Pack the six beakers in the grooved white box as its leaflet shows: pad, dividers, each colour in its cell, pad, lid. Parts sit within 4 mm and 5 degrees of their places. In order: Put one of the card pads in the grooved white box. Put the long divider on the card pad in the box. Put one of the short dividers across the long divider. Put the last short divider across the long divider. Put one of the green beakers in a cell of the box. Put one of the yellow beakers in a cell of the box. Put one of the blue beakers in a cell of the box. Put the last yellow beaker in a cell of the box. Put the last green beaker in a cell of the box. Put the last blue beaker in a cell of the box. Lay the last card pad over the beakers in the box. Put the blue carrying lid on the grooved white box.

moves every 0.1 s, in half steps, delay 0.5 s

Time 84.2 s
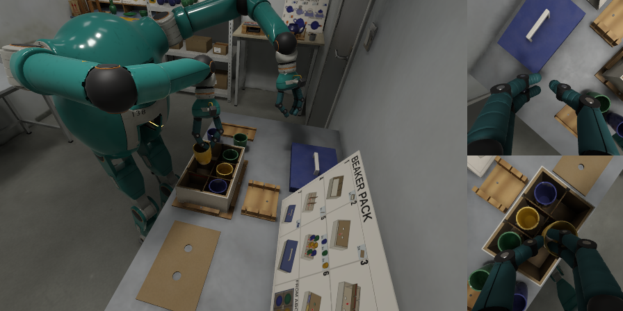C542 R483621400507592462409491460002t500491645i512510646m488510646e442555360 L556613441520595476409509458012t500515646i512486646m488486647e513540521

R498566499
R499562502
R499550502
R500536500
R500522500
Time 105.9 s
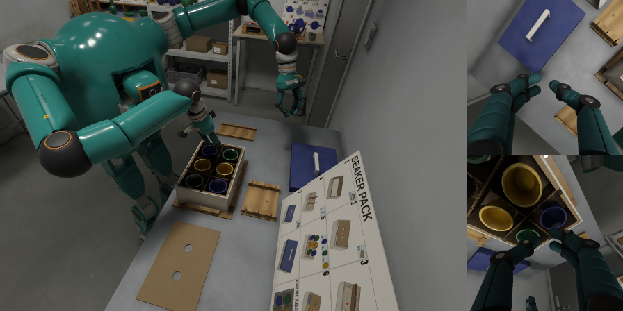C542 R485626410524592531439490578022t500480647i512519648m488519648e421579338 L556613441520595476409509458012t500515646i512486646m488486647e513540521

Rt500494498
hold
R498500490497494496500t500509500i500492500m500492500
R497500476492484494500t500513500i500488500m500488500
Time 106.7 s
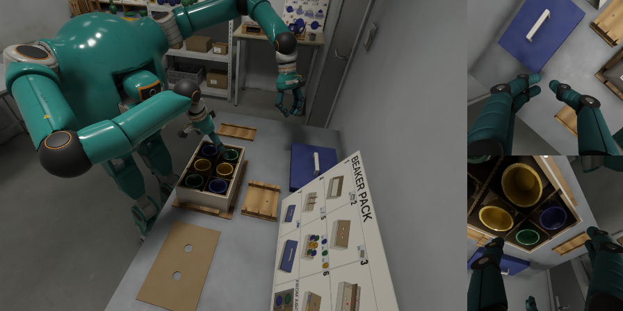C542 R485626409524592530437491577126t500427646i512571647m488571647e420579338 L556613441520595476409509458012t500515646i512486646m488486647e513540521

R494498450485466490500t500506500i500489500m500488499
R494500450485466490500t500507500i500489496m500488495
R494500450483468489500t500508500i500489491m500488489
R494500450482468491500t500509499i500492492m500494493
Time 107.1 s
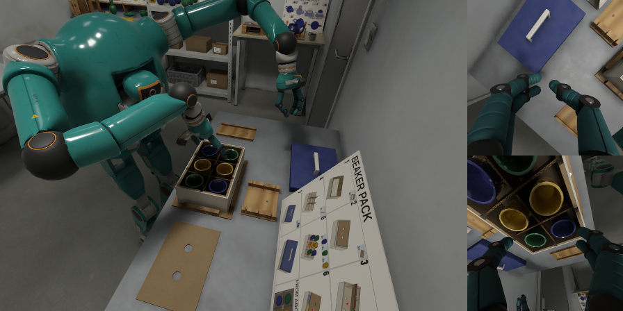C542 R484626400526593527422504562097t500441645i512556647m488555647e415576334 L556613441520595476409509458012t500515646i512486646m488486647e513540521

R494500450484466492500t500509496i500495493m500496493
R494502450484466492500t500509492i500497494m500498496
R494504450484466492500t500507492i500498496
R495506448483466494500t500505493
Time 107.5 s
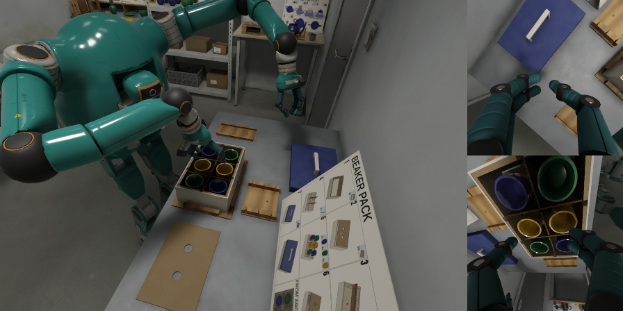C542 R483626389527594522410516540074t500449646i512541643m488539641e409574330 L556613441520595476409509458012t500515646i512486646m488486647e513540521

R494508450483466494500t500503495
R493510452483466494500t500501501i500499500m500498500
R494512450483466494500t500503502i500496499m500496499
R494512450483466494500t500501499i500501500m500500499
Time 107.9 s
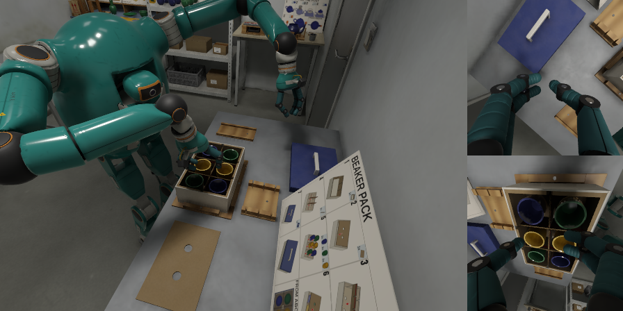C542 R482626378528594517404526513057t500461639i512535634m488535634e403572327 L556613441520595476409509458012t500515646i512486646m488486647e513540521

R493514452482468495500t500500497i500501500m500501500
R493514452482466495500t500499497
R495516453484466496500
R494518454484466496500
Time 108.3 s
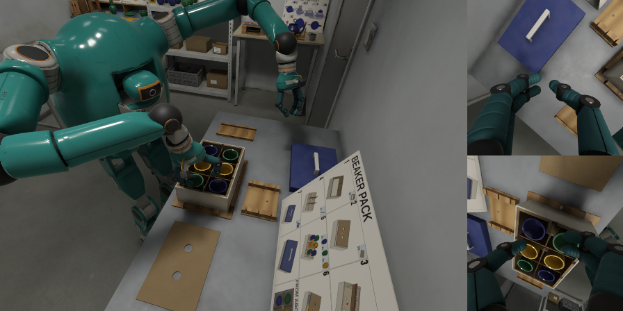C542 R480628367529595513406530485052t500464636i512533634m488533634e398571325 L556613441520595476409509458012t500515646i512486646m488486647e513540521

R494520454484466496500
R494522454481466497500
R494522454481466497500
R494522454483466498500
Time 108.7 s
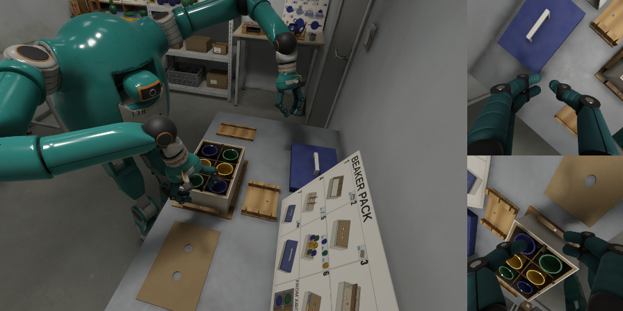C542 R479631356530595508415530458052t500465633i512534634m488534634e393570324 L556613441520595476409509458012t500515646i512486646m488486647e513540521

R494524454483466498500
R495526457483466498500
R495524457482466500500
R496524455482466500500
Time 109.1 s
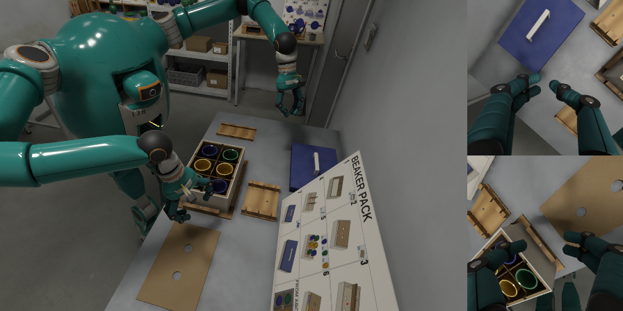C542 R478636346530595503429525434052t500465633i512534634m488534634e390571323 L556613441520595476409509458012t500515646i512486646m488486647e513540521

R493524456482466500500
R493526456482466500500
R495526457482466500500
R494528459481466502500e498500499
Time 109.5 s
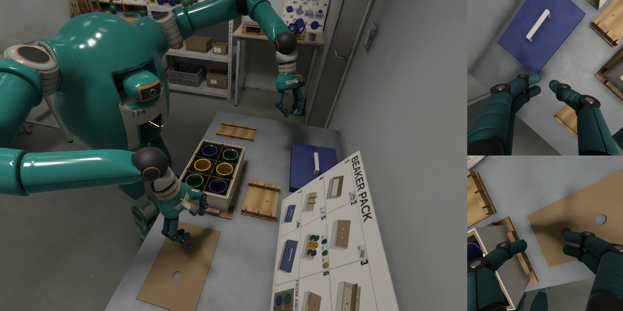C542 R477641336531595499449515415052t500465633i512534634m488534634e387572322 L556613441520595476409509458012t500515646i512486646m488486647e513540521

R496528464483470502500
R498528474486474502500
R498522486491482500500
R498510495496492500500
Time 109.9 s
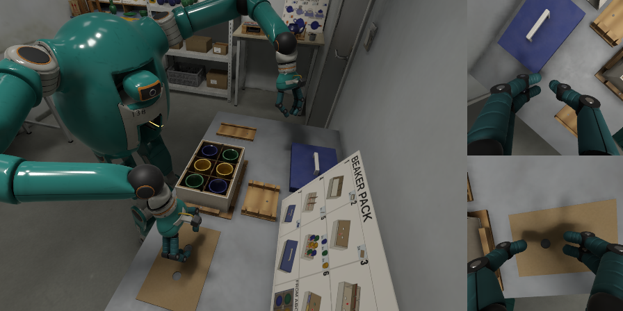C542 R476647326532595494473503404052t500465633i512534634m488534634e385573322 L556613441520595476409509458012t500515646i512486646m488486647e513540521

hold
hold
hold
hold
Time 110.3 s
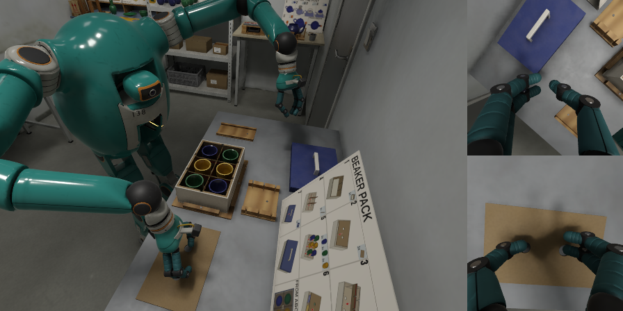C542 R475653320532594491492493401052t500465633i512534634m488534634e386574322 L556613441520595476409509458012t500515646i512486646m488486647e513540521

R492516503
R484528505499500497500
R487532504
R495526502
R499518502
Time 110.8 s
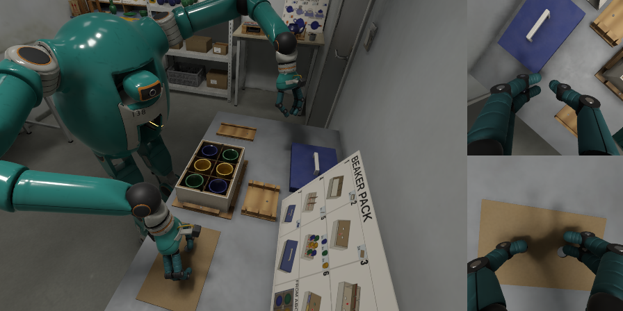C542 R475653320532594490493492401052t500465633i512534634m488534634e386574322 L556613441520595476409509458012t500515646i512486646m488486647e513540521

Rt500499501
Rt500498502
hold
Rt500503499i500496497m500496497
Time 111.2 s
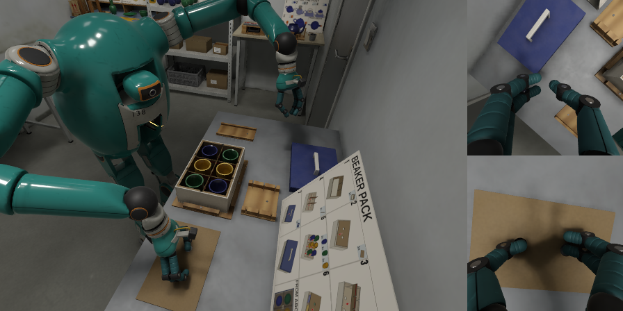C542 R473658321534594490493492401052t500465632i512534634m488534634e384577322 L556613441520595476409509458012t500515646i512486646m488486647e513540521

Rt500510499i500489497m500489498
R496510498499500502500t500502500i500499500m500498500
Rt500502500i500501501m500498500
Rt500502499i500502500m500497499
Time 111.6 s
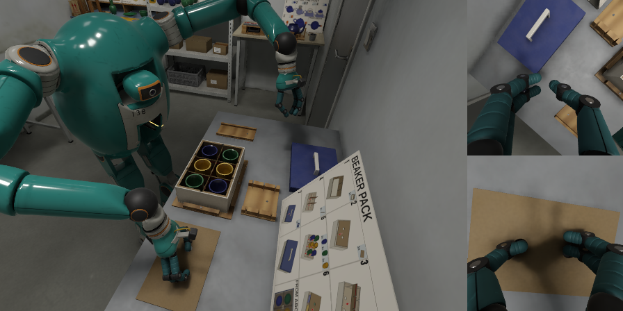C542 R473658321534593490493492401051t500466631i512534634m488534633e384577322 L556613441520595476409509458012t500515646i512486646m488486647e513540521

Rt500505498i500498497m500495497
Rt500506498m500495498
R497506496
R497504496
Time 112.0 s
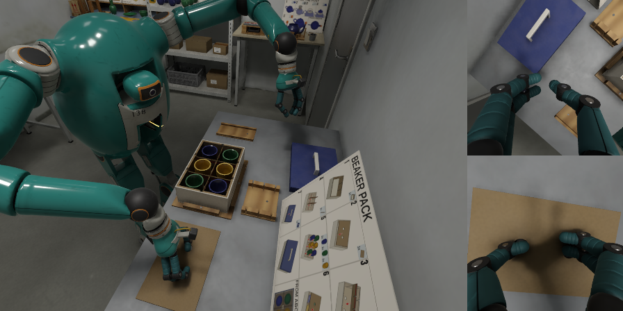C542 R473658322534594490493492401046t500468630i512530632m488532632e384577322 L556613441520595476409509458012t500515646i512486646m488486647e513540521

R497502496
R499500497t500508498i500497499m500491498
R498498499
R498494499
R500478500
R502460501
R503436511
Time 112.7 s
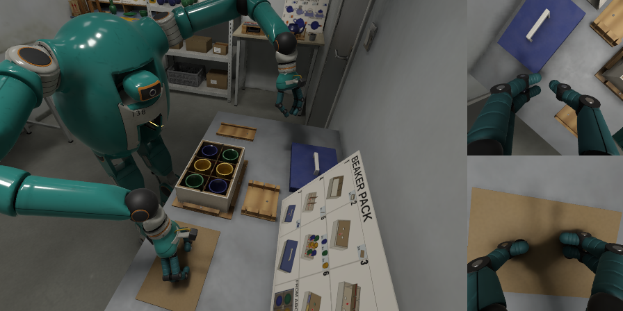C542 R473659321533594490493492401045t500468629i512528629m488533631e384577322 L556613441520595476409509458012t500515646i512486646m488486647e513540521

R504420522501500503500
R508414542
R509422561
R512440578
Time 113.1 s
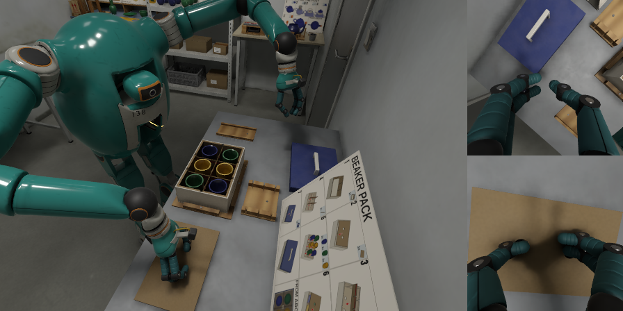C542 R473655321533594490493492401043t500469630i512525629m488534632e383575322 L556613441520595476409509458012t500515646i512486646m488486647e513540521

R514458591501500503500e537480506
R514474599
R517484603
R517492603
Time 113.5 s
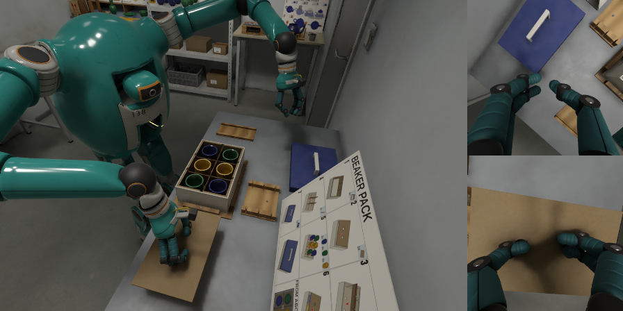C542 R474638328533594490493492401043t500469630i512525629m488534632e384567321 L556613441520595476409509458012t500515646i512486646m488486647e513540521

R517498603501500503500
R515502602
R515504602
R515508598
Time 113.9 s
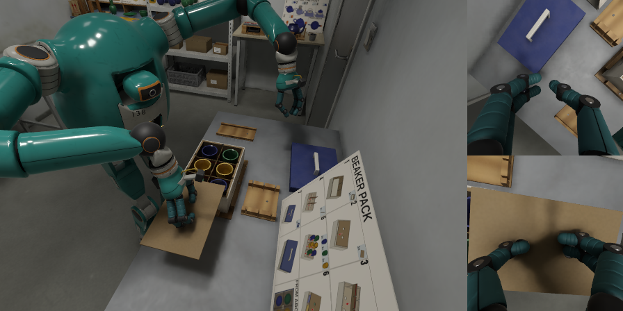C542 R476630348531594490493492401043t500469630i512525629m488534632e393565323 L556613441520595476409509458012t500515646i512486646m488486647e513540521

R511510587
R508516563
R504518536
R502512514
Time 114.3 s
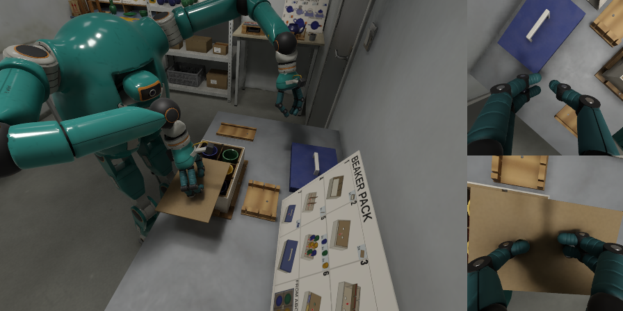C542 R480630370530595490493492401043t500469630i512525629m488534632e408568329 L556613441520595476409509458012t500515646i512486646m488486647e513540521

hold
R500502500
hold
hold
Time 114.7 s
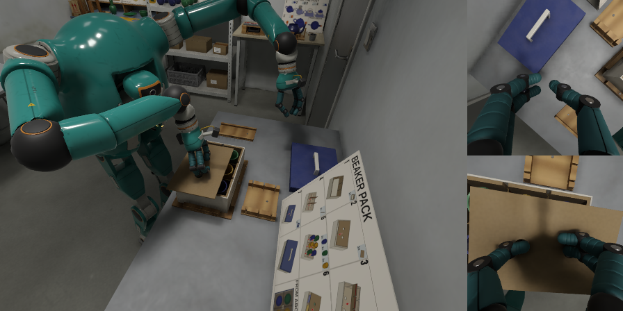C542 R482632387530595490493492401043t500469630i512525629m488534632e418571335 L556613441520595476409509458012t500515646i512486646m488486647e513540521

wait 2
R513504514499500506500
R525510526497500510500
R529510531497500510500
R525510526498500508500
R516512517
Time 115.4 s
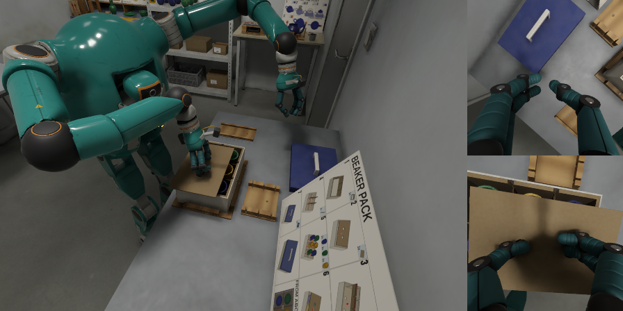C542 R482634388530595490493492401043t500469630i512525629m488534632e419572335 L556613441520595476409509458012t500515646i512486646m488486647e513540521

R506512505
R505510503
R507508504
R505508503502500496500
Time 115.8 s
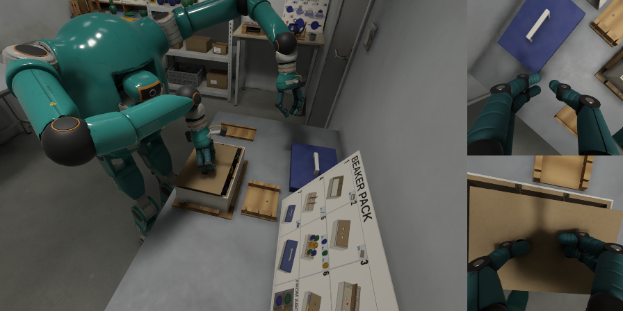C542 R487635393524596489494490401043t500469630i512525629m488534632e427573342 L556613441520595476410509458012t500515646i512486646m488486647e513540521

R500508500501500494500
R496508498501500494500
R498508499503500495500
hold
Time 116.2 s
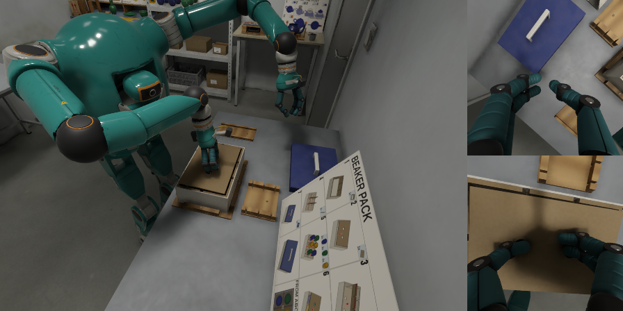C542 R489638394523597489494490401043t500469630i512525629m488534632e429574344 L556613441520595476409509458012t500515646i512486646m488486647e513540521

R500502500
hold
hold
Rt500503499m500495499
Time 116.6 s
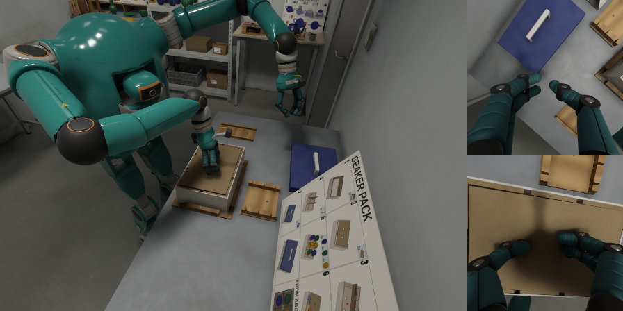C542 R489639395527596490494491401043t500469630i512525629m488534632e427576343 L556613441520595476409509458012t500515646i512486646m488486647e513540521

Rt500499500m500499500
Rt500498500i500502500m500502502
Rt500497500i500503500m500503504
Rt500496502i500505500m500505506
R500500500m500503505
Rt500496502m500503504
Rm500503503
Rt500497501
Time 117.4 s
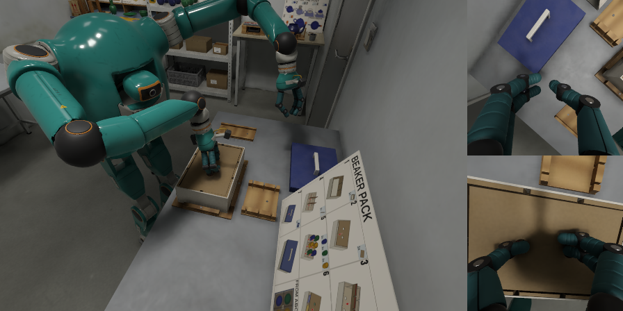C542 R489640395527596491494492401045t500468630i512526629m488535633e427576343 L556613441520595476409509458012t500515646i512486646m488486647e513540521

Rt500496501
R503500499m500503501
R503498499t500496501m500504501
R503490499t500497501
